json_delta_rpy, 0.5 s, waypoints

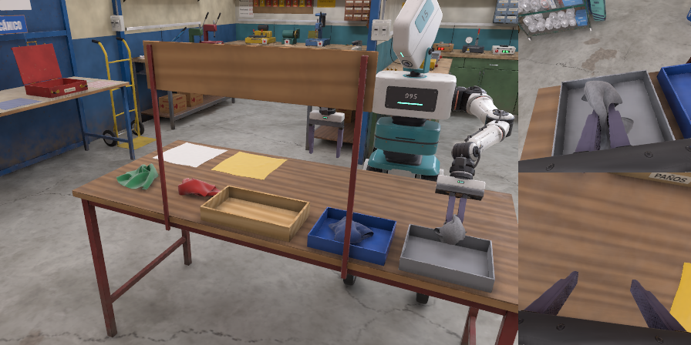R 434 -286 953, 0 0 -100, -4 -100 0, 102. L 799 198 893, 66 -2 -75, -3 -100 0, 13. Base. Camera 1971 86 1523, -85 -36 -39, -39 92 0

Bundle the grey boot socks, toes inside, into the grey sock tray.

{"left": {"position": {"x": 2.4, "y": -0.6, "z": -18.0}, "rotation": {"roll": 0.0, "pitch": 0.0, "yaw": 0.2}, "grip": 0.07}, "base": {"forward": 0.1, "left": 0.0, "turn_left": 0.0}}
